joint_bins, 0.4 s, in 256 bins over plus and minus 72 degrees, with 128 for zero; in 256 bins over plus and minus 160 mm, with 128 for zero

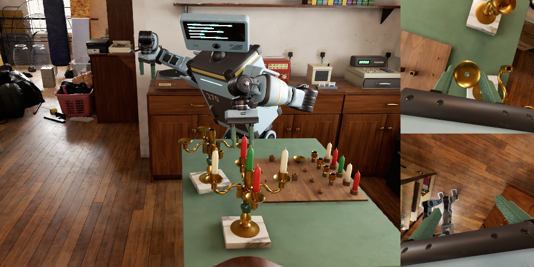R joints 157 84 -90 127 -63 115 -130, 320 -388 234, 0 0 -100, 0 -100 0, 110. L joints -40 105 86 93 72 -98 -107, 515 574 190, 23 36 -91, 86 -51 1, 49. Torso joints 366. Base. Camera 1362 1376 702, -58 -72 -38, -78 63 1

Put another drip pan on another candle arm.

128 128 128 128 128 128 128 255 127 151 128 97 131 135 112 91 129 128 128 128
